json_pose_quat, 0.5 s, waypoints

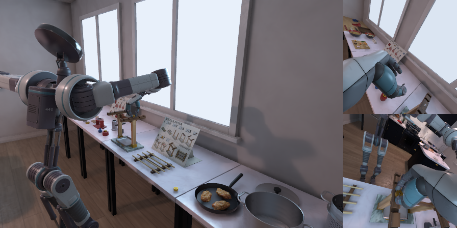R 631 7 1108, 1 -1 -100, -82 57 -1, 16, tips 20 38 153, 34 74 155, 9 75 154. L 616 431 1230, 58 -58 -58, -70 -71 0, 47, tips 21 -24 153, 30 -91 155, 6 -91 154. Base. Camera -675 -1155 1577, 83 50 -26, 53 -85 3
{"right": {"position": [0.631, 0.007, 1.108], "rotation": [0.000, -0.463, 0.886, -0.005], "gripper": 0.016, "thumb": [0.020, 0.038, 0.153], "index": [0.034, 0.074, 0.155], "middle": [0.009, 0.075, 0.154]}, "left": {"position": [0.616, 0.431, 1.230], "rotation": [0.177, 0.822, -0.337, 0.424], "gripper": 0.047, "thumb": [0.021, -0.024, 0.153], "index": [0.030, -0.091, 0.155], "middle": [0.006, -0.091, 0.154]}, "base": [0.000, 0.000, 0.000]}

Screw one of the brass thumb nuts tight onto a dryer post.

{"right": {"position": [0.630, 0.004, 1.110], "rotation": [0.002, -0.105, 0.994, 0.004], "gripper": 0.001, "thumb": [0.027, 0.065, 0.144], "index": [0.031, 0.058, 0.149], "middle": [0.008, 0.063, 0.149]}, "left": {"position": [0.615, 0.430, 1.229], "rotation": [0.172, 0.823, -0.337, 0.424], "index": [0.031, -0.092, 0.155]}}
